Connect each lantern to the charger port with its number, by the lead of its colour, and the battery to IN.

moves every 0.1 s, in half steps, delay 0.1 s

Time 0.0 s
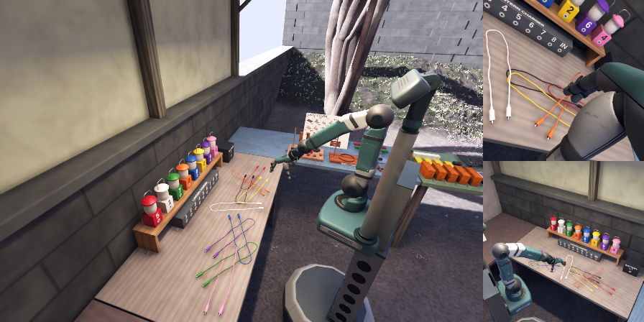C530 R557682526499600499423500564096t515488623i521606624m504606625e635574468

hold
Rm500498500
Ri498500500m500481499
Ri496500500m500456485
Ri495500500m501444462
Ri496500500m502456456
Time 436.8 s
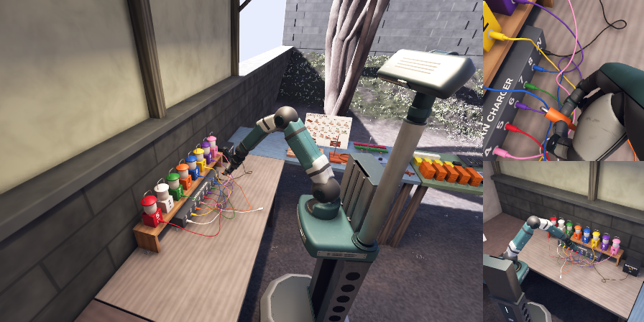C530 R469697537438574476529551581000t518536606i519557608m507545563e543584481

R399548439490492497500
R396554452492492497500
R394552475494494498500
R402540496496496499500
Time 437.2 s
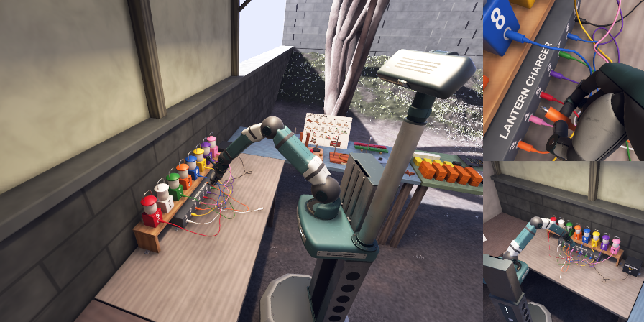C530 R447708527441574467526556579000t518536606i519557608m507545563e529597481

R424524509500496500500
R448510514
R472502512
R485500507t503511495i502489494
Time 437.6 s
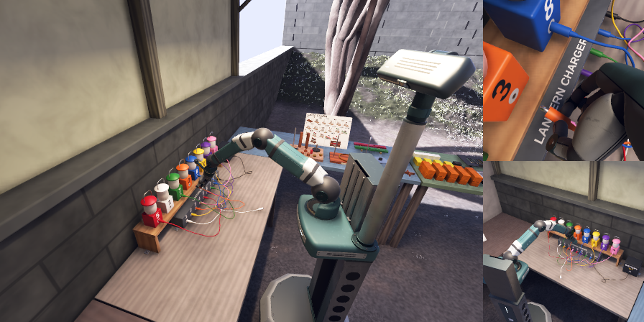C530 R435711528442574466525556579000t518536606i519557608m507545563e522608483

Rt502507497i501493496m500500499
R500500500500500500500t502505498i500494497
Rt502506497
hold
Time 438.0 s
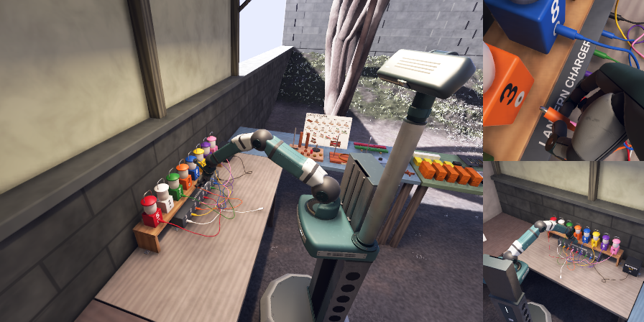C530 R434711529442574466525556579001t519535606i519557608m507545562e522608483

Rm500500501
hold
R496500502500498500500
R488500506501492498500
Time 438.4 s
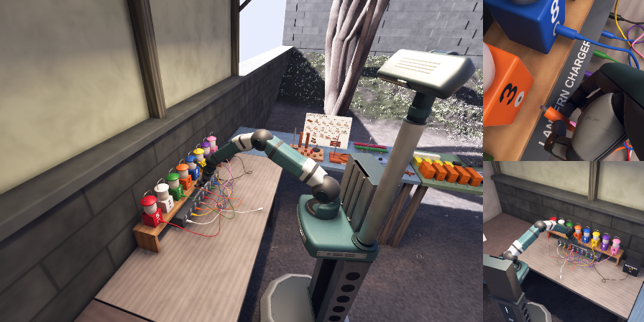C530 R434711529442574466525556579001t520535606i518557608m507545563e522609483

R479502509505488496500
R476502510505486496500
R479500509504486495500
R484498505
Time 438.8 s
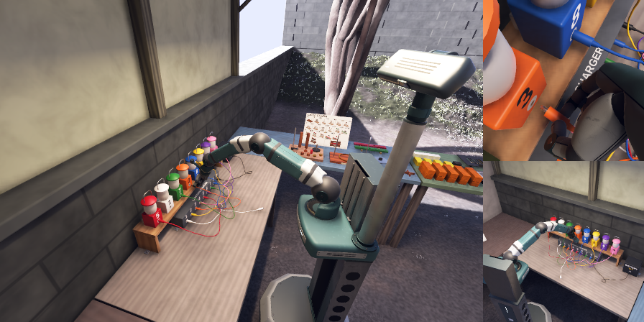C530 R430712531448576462518553583001t520535606i518557608m507545563e520614484

R488500503
R490500503
R492498504
R492496504i501493496
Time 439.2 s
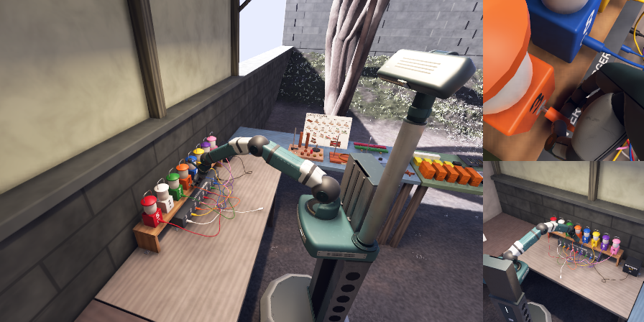C530 R428712531449577462518553583001t519535606i518557608m507545563e519617484

R494494505502500501500t501509496i502492495
Rt501510495i502490494
Rt501511494i502489493
Rt502513493i503488492
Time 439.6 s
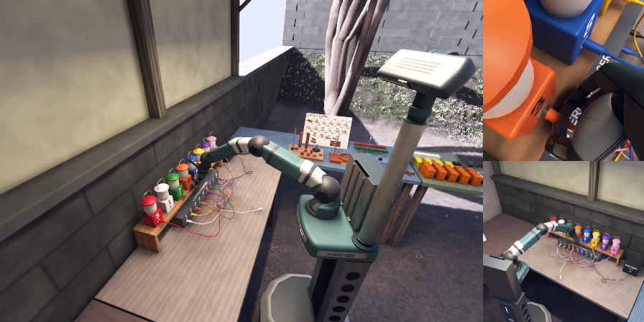C530 R428711532448577462517553583001t519535606i518557608m507545563e519617484

Rt502514493i503487492
R494496501t503518489i504483488
R486496502t504526482i506476481
R479496502i506476480
R474494501t504527481i506475479
R472492502502498501500
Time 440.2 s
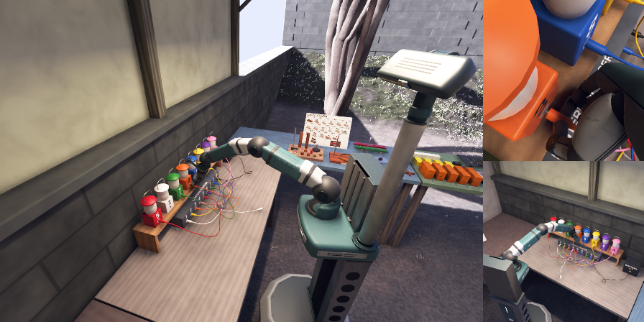C530 R426711532449577461518553583000t517537606i518557608m507545563e518619484

Rt505526481
hold
hold
hold
Rt503518489i504481488
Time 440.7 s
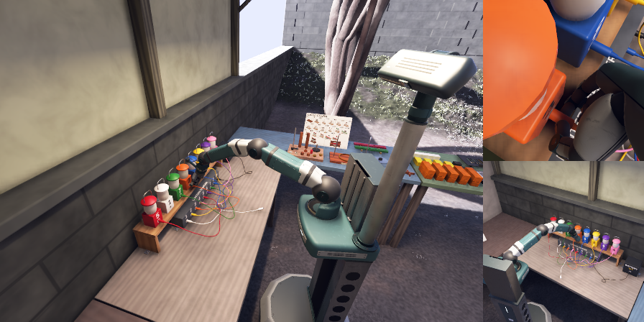C530 R425711532449577461518554583000t516537605i518558609m507545563e518620484

R486494499t501504498i501495498
R488496499502500501500t500498500i500501500
R494500498500500500500t501496500i500503500
R507504497498502499500t501493500i500506499m500500501
R518506496497506500500t501490502i499506499m500499505
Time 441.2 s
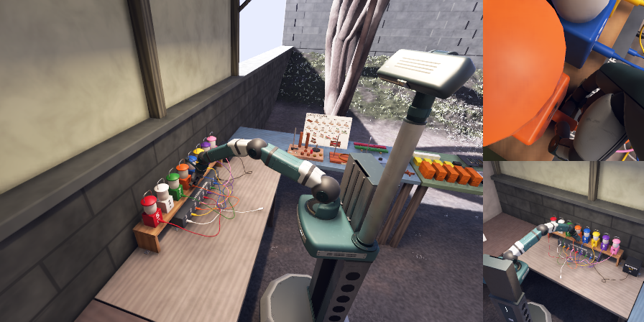C530 R424711532448577461518554582004t516534605i518562609m507545563e518620484

R525504493498510503500t501494501i499505499m500500506
R526502492496514502500t501498501m500500506
R522504494496512502500m500500506
R512502497i500499500m500499505
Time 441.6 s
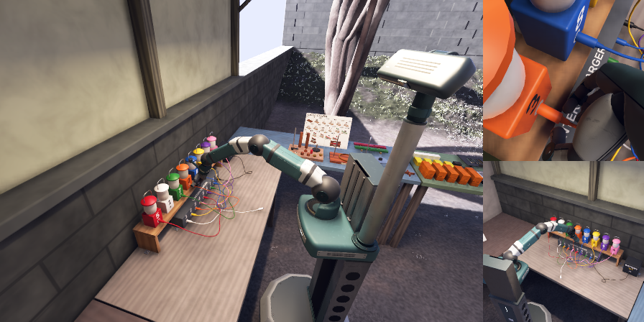C530 R429712531444575464524556579012t517529607i517566608m507544570e520614484

R506498499499502502500
hold
Rm500500501
hold
R498500499500500500500t500504500i500495500
hold
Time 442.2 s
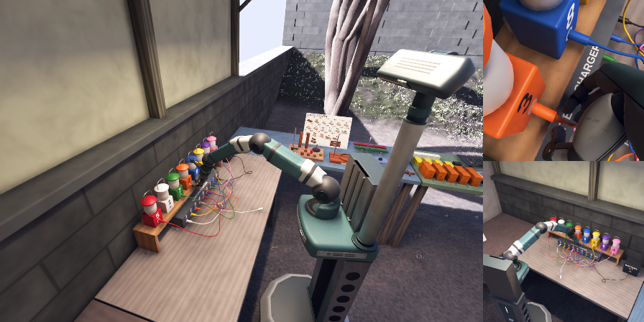C530 R430711531443574465525556579010t517529607i517565608m507544574e520613483

R497498500t500504500
Rt500503500i500495500
Ri500495500
Rt500502500
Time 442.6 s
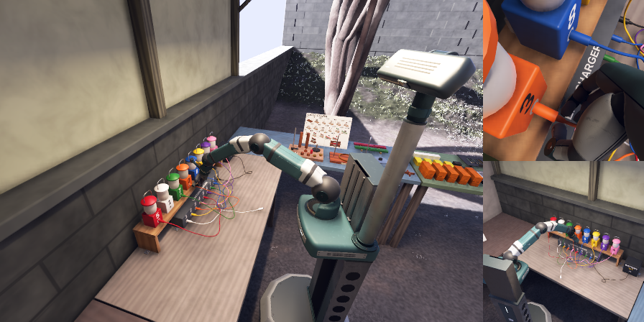C530 R430711531443574465525556579003t517534607i518559608m507544574e520613484

Rt500502500i500495500
R497502500t500503500i500495500
R494502501i500499500
R489500502t500503500i500501500
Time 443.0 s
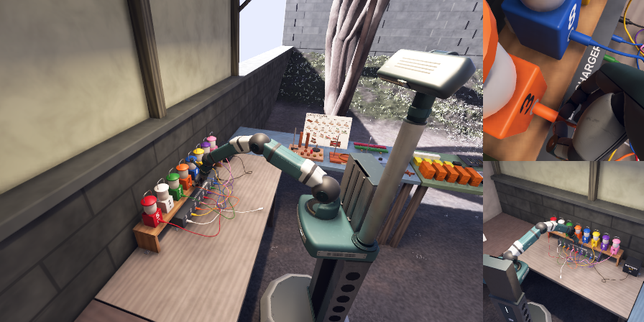C530 R429712531443574465525556579000t517536607i519554608m507544574e520614484

R485498504500500500500t502509494i502490494m500500499
R479498505t503519487i504481487m500500497
R475498507t505526479i507474479
Ri506476481m500500497
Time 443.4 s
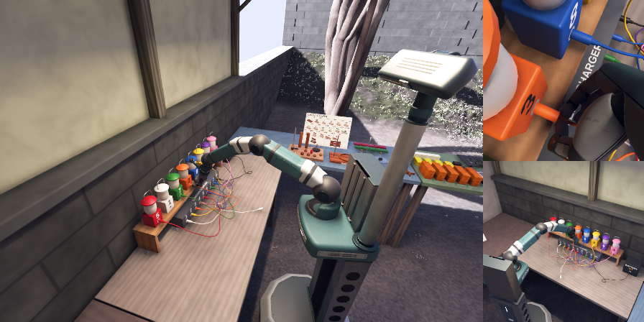C530 R429712531444574464525557578000t517538606i519553606m507544572e519616484

R475494507i506477483m500500497
Rt504524481m500500497
Rm500500497
Rt504524482i505477484
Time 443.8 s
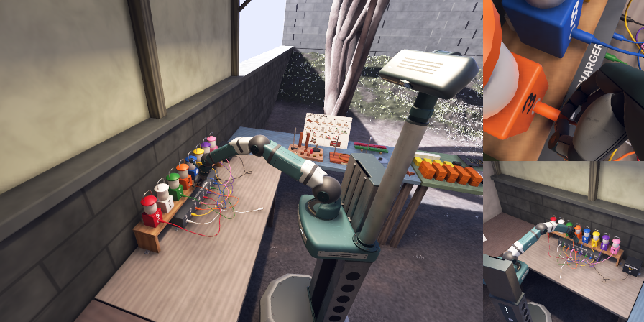C530 R429712530443574464525557578000t517539605i519553605m507544569e519616484

Rt503517489i503484490m499500500
R478496506t501504497i500499499m500500502
R482498504t500492501i498511502m500501504
R490498503500500500500t500490502i498513503m500501504
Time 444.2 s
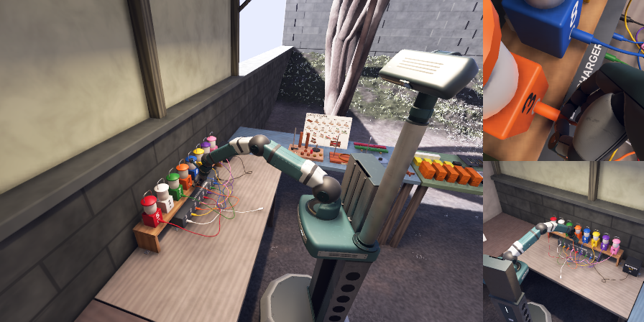C530 R429712530443574465525557578000t517537605i519555605m507544569e519615484

R500496503t500489502i498513503
R518492503500500497500t500494501m500500502
R543472506500502497500t500499499i500501500m500500502
R558460512501500496500t500501500m500499502
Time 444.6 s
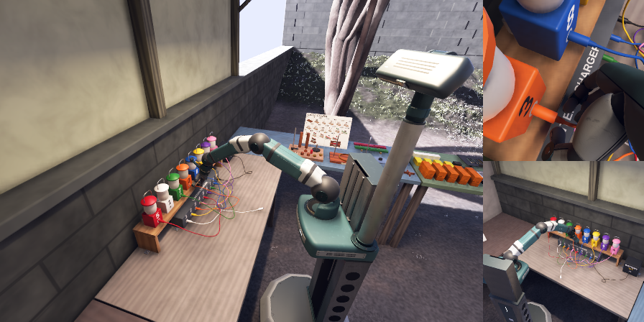C530 R433709532443574465527557578013t517528607i517567608m506544573e522610484

R565472513503478485500
R567494507504452474500i500499500
R560508499504436471500
R556514498501430471500
